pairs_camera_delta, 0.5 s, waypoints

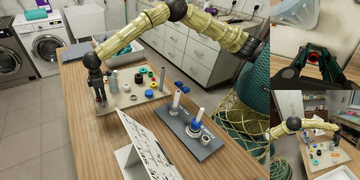R -194 34 839, 3 74 67, 35 63 -70, 34. Camera 612, -3 -74 -67

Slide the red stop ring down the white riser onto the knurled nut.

position x=+23 y=-23 z=-30 rotation rx=+0.0 ry=+0.4 rz=+0.3 grip=-34
